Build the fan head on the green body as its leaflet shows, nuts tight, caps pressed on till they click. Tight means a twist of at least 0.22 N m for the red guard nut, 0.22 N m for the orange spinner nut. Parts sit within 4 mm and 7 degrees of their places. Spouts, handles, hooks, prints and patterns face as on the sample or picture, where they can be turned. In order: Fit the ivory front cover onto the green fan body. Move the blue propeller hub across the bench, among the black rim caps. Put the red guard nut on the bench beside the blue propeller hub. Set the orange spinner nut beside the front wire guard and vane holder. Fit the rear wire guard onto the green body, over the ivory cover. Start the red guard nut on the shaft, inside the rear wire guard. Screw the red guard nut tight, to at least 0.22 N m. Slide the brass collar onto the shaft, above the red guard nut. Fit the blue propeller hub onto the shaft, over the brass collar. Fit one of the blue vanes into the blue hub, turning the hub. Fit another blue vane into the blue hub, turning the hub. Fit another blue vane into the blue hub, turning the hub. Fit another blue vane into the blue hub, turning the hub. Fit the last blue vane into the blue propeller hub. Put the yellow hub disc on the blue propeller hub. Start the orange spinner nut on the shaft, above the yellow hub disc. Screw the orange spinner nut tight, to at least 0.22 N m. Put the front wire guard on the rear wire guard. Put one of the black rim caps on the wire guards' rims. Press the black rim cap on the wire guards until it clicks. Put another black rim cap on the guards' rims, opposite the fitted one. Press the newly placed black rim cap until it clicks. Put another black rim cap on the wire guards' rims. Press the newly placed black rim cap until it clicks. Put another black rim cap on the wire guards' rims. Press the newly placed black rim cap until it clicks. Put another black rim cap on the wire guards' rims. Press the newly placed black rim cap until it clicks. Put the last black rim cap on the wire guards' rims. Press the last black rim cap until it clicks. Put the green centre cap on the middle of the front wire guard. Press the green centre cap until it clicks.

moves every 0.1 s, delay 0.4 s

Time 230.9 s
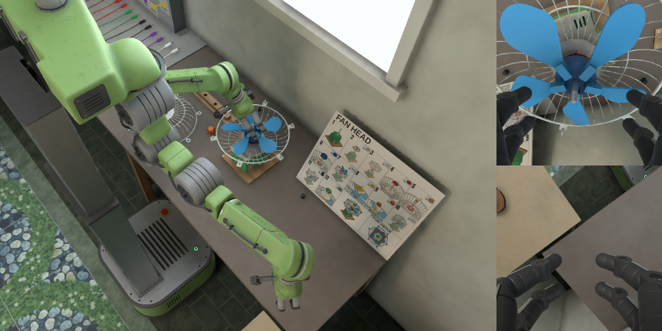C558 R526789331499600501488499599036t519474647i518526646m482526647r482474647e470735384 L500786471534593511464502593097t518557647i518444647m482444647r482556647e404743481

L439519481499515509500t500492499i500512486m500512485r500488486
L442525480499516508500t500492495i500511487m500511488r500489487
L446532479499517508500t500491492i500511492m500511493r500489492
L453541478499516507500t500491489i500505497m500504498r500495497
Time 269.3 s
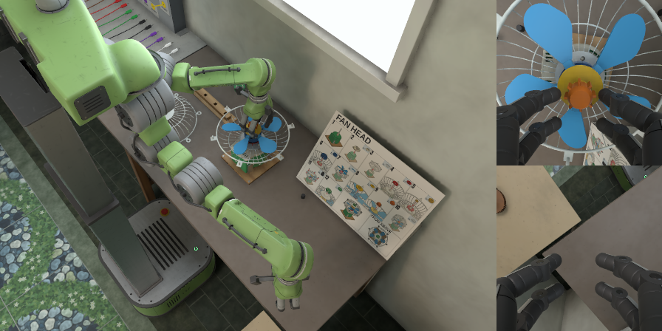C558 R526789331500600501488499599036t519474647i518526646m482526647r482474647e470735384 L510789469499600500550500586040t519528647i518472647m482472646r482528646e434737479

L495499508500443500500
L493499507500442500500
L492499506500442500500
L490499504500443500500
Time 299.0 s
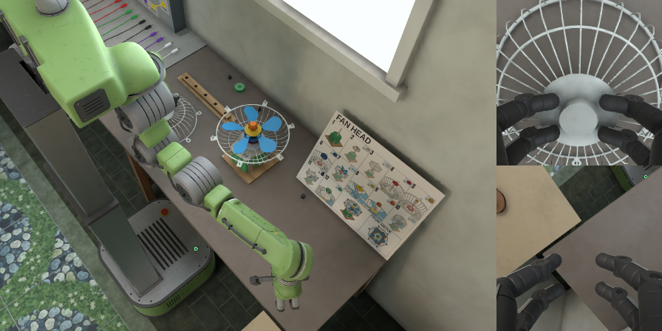C558 R526789331500600501488499599036t519474647i518526646m482526647r482474647e471734384 L419827515500600500569500572030t518522631i518476630m482476631r482524631e354763474

Lt500497495i500514492m500515491r500486492
Lt500497497i500511494m500512494r500488494
Lt500498499
Lr500487494
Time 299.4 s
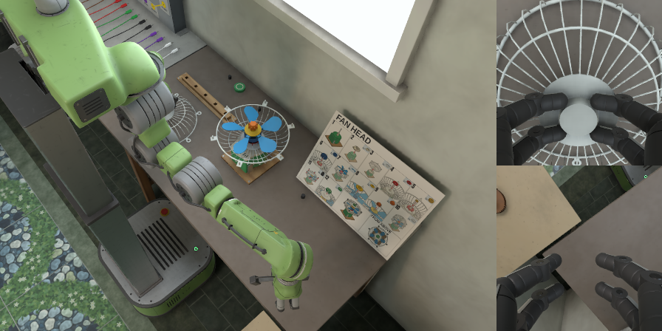C558 R526789331500600501488499599036t519474647i518526646m482526647r482474647e471734384 L419827515500600500569500572023t518520631i518481631m482480631r482520631e354763474

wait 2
L499495500499500500500
L500489501
L503478503i500510495
L508469507500499500500t500497499r500486493
L517457512500497500500
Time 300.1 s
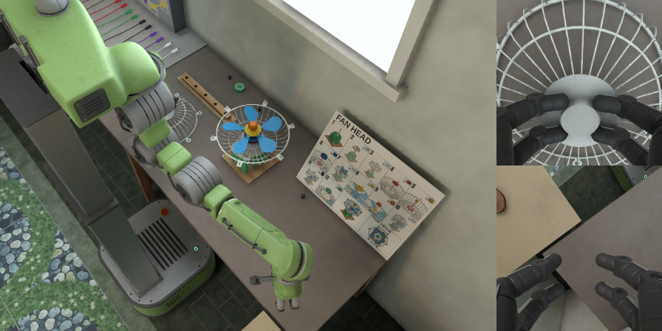C558 R526789331500600501488499599036t519474647i518526646m482526647r482474647e471734384 L419827515500600500569500572021t518520629i518482630m482481631r482521631e354763474

L527451517500494500500t500496498i500512494m500513493r500484492
L536448520500492500500t500495497i500513492m500514492r500482490
L542450519500491500500t500494497i500514492m500515492
L546453515500490500500
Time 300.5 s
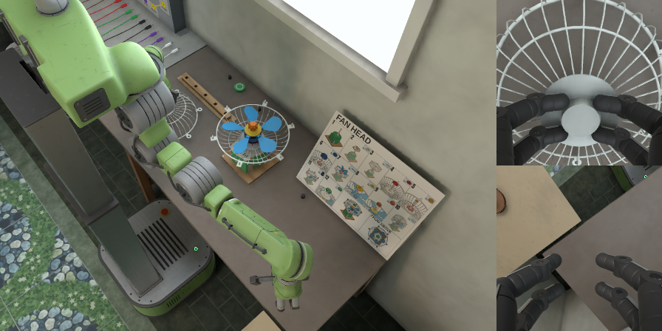C558 R526789331500600501488499599036t519474647i518526646m482526647r482474647e471734384 L422817516500600500568500573021t519520629i518483630m482481631r482521631e359761476

L548455510500488500500
L550458502500486500500
L552461494500485499500e543473518
L552467484500484499500e543480513
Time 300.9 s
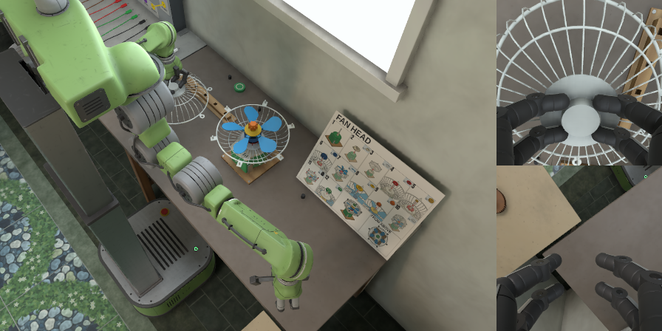C558 R526789331500600501488499599036t519474647i518526646m482526647r482474647e471734384 L437797524500600500560500580021t519520629i518483630m482481631r482521631e376753487

Re500499500 L551471477500483499500e542481508
L549476469499482499500
L546479462499482499500
L543483456500483499500
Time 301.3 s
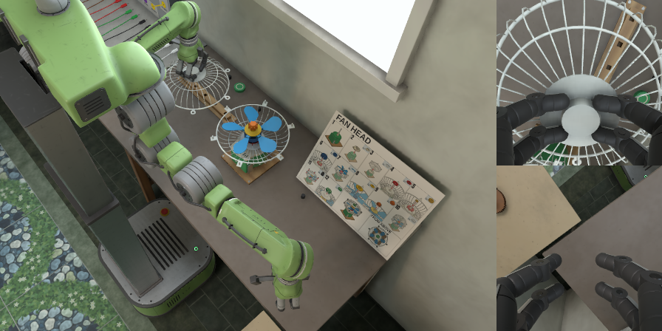C558 R526789331500600500488499599036t519474647i518526646m482526647r482474647e471733384 L459781523500600500543500590021t519519629i518483630m482481631r482521631e394741495

L541486453500483499500
L538490450500483499500
L536494448499484499500
L535500446499485499500
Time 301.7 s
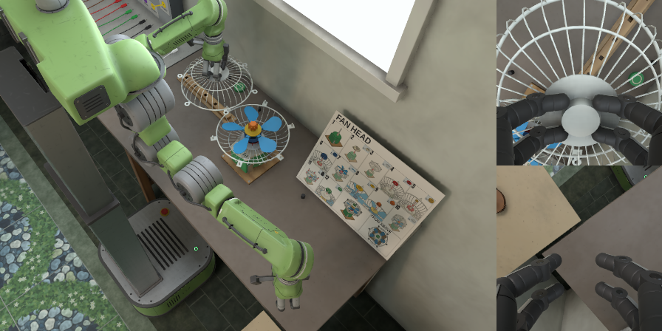C558 R526789331500600500488499599036t519474647i518526646m482526647r482474647e470733384 L479772510499600499519501598021t519519629i518483630m482481631r482521631e409732494

L533506447500486499500
L526515455500488499500
L518524466499491498500
L509527482499495498500
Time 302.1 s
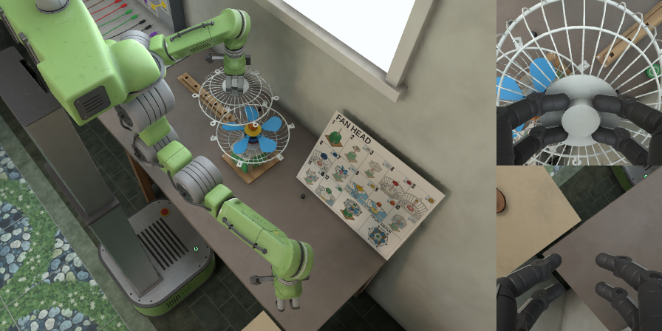C558 R526789331500600500488500599036t519474647i518526646m482526647r482474647e470733384 L495768489499600499496501600021t519519629i518483630m482481631r482521631e423725487

L502523494
L499513500
L498505501
hold
